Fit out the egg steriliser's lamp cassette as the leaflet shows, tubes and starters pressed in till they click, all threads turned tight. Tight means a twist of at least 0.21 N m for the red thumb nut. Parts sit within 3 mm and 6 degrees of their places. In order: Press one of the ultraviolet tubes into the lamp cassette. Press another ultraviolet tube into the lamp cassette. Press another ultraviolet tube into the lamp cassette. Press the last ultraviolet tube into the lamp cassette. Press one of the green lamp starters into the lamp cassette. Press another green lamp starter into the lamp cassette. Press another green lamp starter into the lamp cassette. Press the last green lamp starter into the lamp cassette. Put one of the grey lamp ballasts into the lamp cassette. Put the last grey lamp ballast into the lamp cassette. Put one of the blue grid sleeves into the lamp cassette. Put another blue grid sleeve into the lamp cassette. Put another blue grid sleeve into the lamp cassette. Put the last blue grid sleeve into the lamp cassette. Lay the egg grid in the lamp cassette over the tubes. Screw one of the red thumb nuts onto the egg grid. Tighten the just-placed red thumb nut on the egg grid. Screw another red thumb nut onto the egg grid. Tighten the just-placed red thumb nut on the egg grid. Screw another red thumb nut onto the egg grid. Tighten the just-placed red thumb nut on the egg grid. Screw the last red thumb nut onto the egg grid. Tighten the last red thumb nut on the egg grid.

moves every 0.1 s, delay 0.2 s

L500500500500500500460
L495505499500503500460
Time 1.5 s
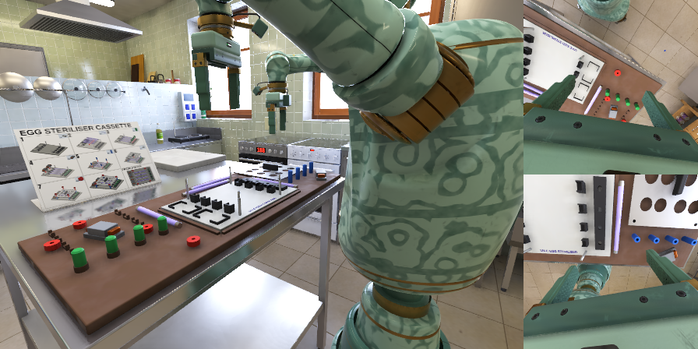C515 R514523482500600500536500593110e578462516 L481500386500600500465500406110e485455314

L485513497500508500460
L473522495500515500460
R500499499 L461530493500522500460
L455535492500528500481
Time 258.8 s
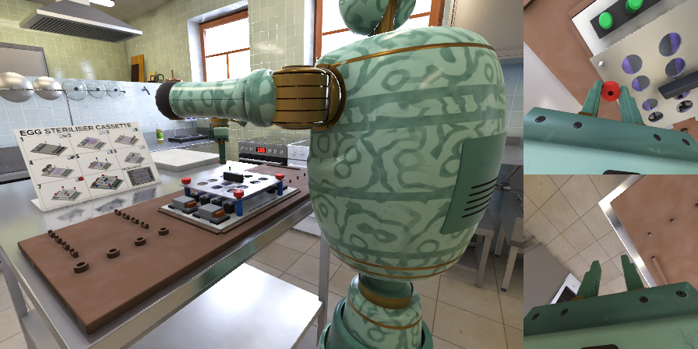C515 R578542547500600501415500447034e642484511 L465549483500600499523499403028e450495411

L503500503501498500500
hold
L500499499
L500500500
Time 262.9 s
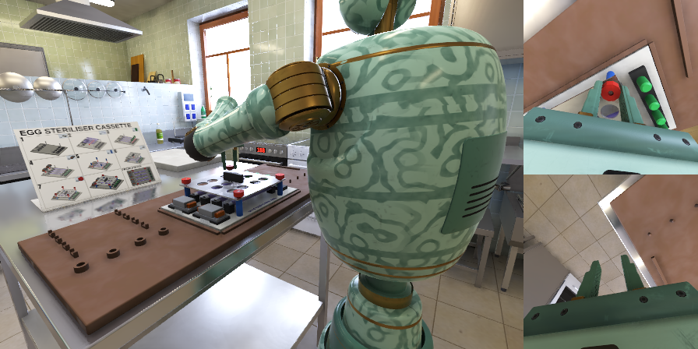C515 R578542547500600501415500447034e642484511 L468556488500600500600500508028e461523419

L500500500500561500500
L500500500501556500500
L500500500501536500500
hold
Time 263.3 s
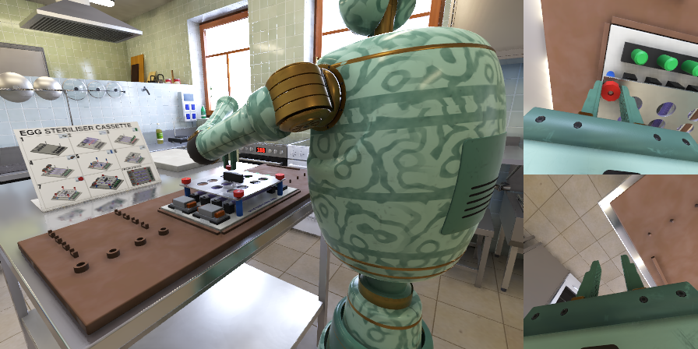C515 R578542547500600501415500447034e642484511 L469556488500600500571500430028e463525420

hold
hold
L500500500500477500510
L500500500500453500509
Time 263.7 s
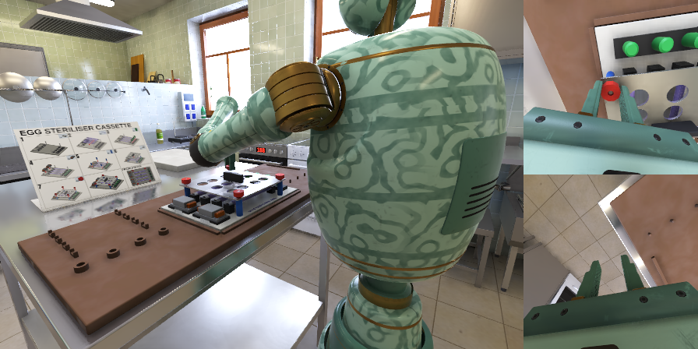C515 R578542547500600501415500447034e642484511 L469556488500600500555500416028e464527420

L500499499501441500500e491489496
L500498499501440500500
L500499499500440500500
L499500499500440500500
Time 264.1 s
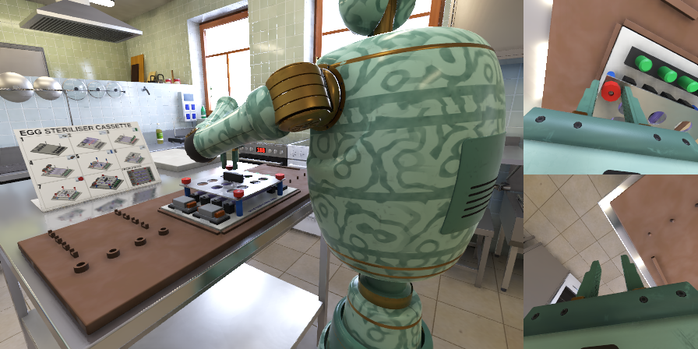C515 R578542547500600501415500447034e642484511 L468556488500600500594501465037e462524419

L500499500500440500500
L500499499500440500500
L501499499500441500500e496490499
L501499499500440500500
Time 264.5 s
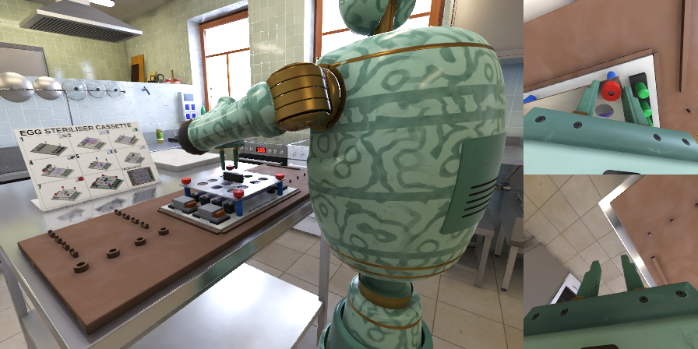C515 R578542547500600501415500447034e642484511 L468556488499600500587500549037e458518418

L500499500500440500500
L500499500500440500500
L500499499500441500500
L500499499501441500500
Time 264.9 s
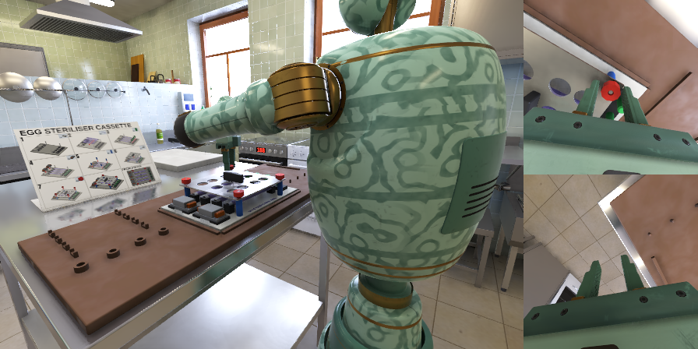C515 R578542547500600501415500447034e642484511 L468556488499600500520500598037e456513418

L500499499501440500500
L500499499500440500500
L501499500500441499500
L501499500500440499500
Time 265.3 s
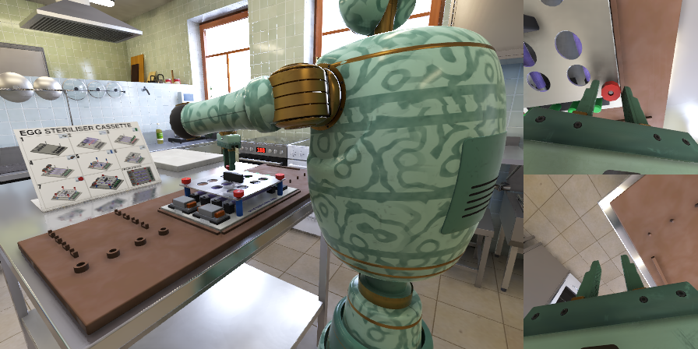C515 R578542547500600501415500447034e642484511 L468556488499600501439499580037e455508417

L500499500500441500500
L500499499500441500500
L500499499500441500500
L500499499500444500500
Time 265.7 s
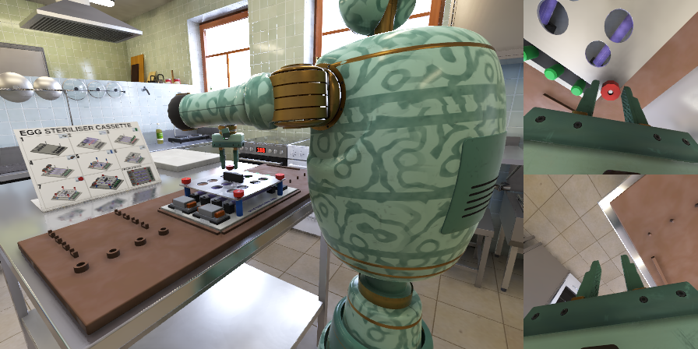C515 R578542547500600501415500447034e642484511 L469556488499600500400499507037e454502417

L500499500500464500500
L501499500500486499500
hold
hold
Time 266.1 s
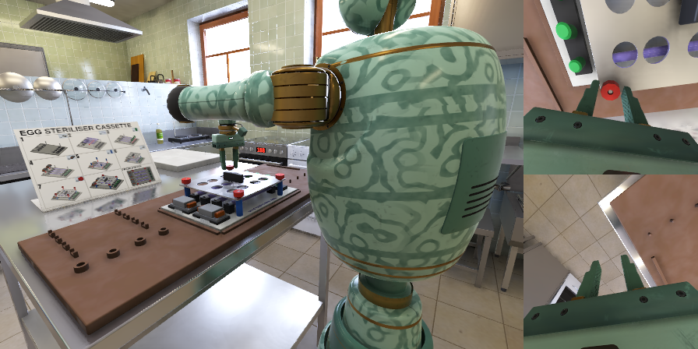C515 R578542547500600501415500447034e642484511 L469556488500600500416500445037e454497417

L500500499500524501483
L500500499500547501500
L500500499500558500500
L500500499500559500500
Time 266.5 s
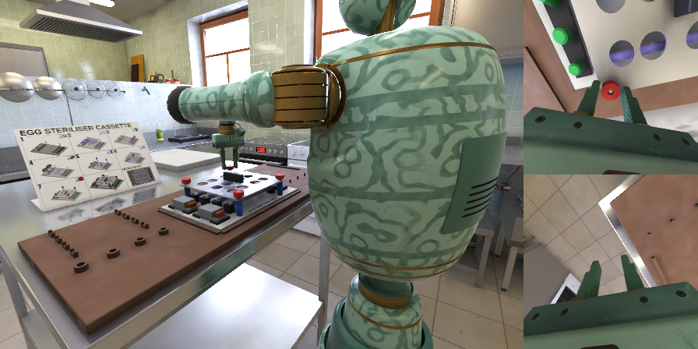C515 R578542547500600501415500447034e642484511 L469556488499600500407500464029e454498417

L500500499500559500500
L500500499500559500500
L500500499500559500500
L500500499500559500500
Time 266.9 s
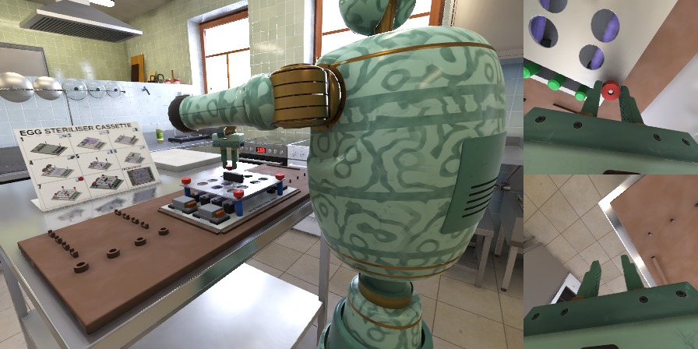C515 R578542547500600501415500447034e642484511 L469556488500600500411500545029e454503417

L500500499500558500500
L500500499500558500500
L500500499500558500500e504516501
L500500499500559500500
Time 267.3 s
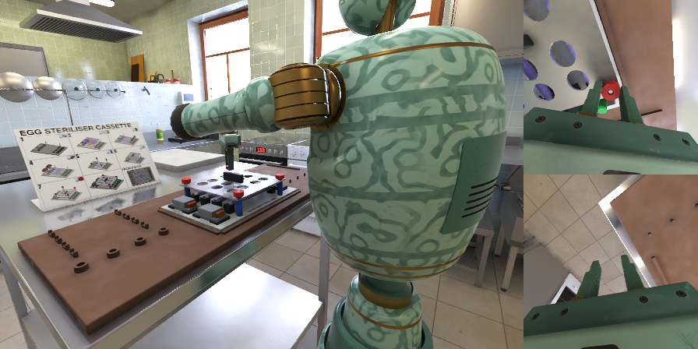C515 R578542547500600501415500447034e642484511 L469556488500600500475500597029e455508417

L500500499500559500500
L500500499500558501500
L500500499500558501500
L500500499500559500500
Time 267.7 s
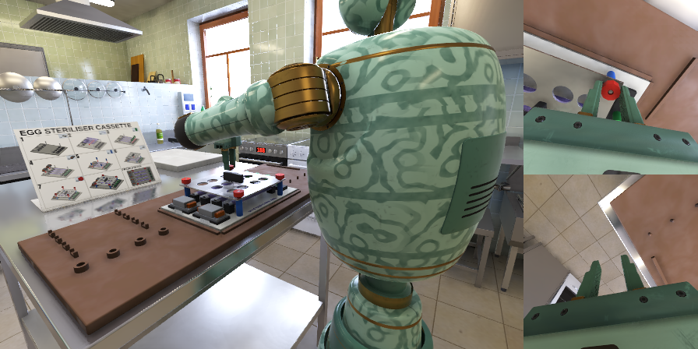C515 R578542547500600501415500447034e642484511 L468556488500600500555500583029e457514418

L500500499500559500500
L500500499500559501500e508514503
L500500499500559501500
L500500499500558501500
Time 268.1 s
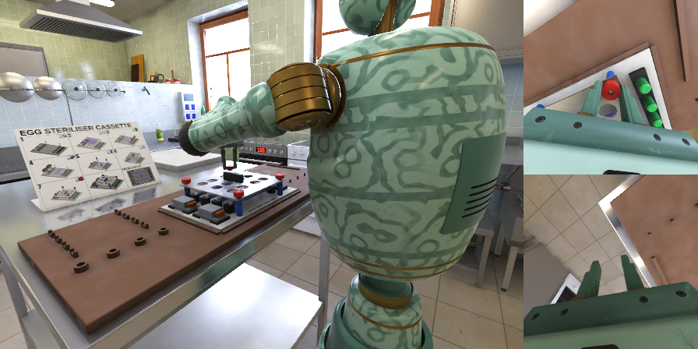C515 R578542547500600501415500447034e642484511 L468556488500600500599500514029e459519418

L500500499500558501500
L500500499500554501500e510513503
L500500499500535501500
L500500499500514500500
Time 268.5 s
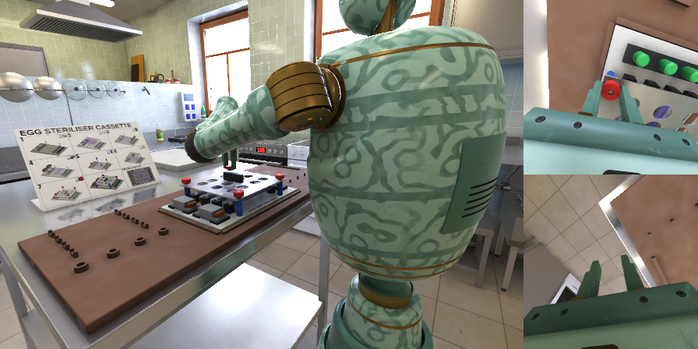C515 R578542547500600500415500447034e642484511 L468556488500600500577500436029e462524419

L499500499500503500500
hold
hold
L500500499500476500510
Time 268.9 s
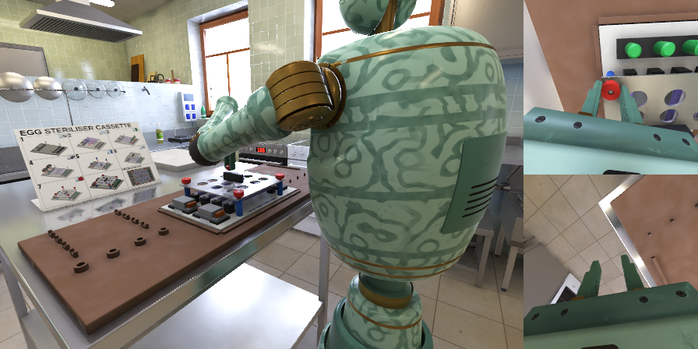C515 R578542547500600501415500447034e642484511 L468556488500600500561500421029e464526420

L500500499500452500508
L500499499500441500500
L500498500500440500500e492489498
L500499500500440500500
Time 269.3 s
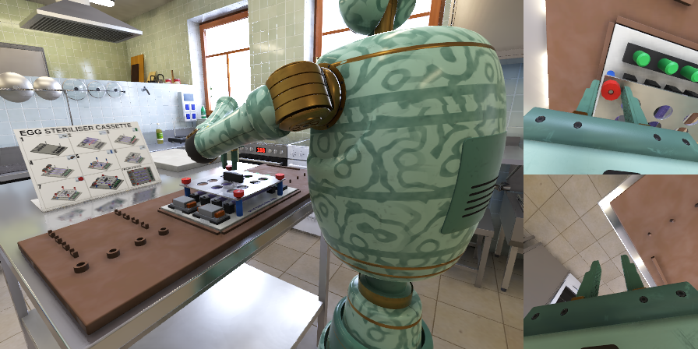C515 R578542547500600501415500447034e642484511 L468556488500600500589500454037e462524419

L500500499500440500500
L500499499501440500500
L501499499500440500500
L501499500500441500500
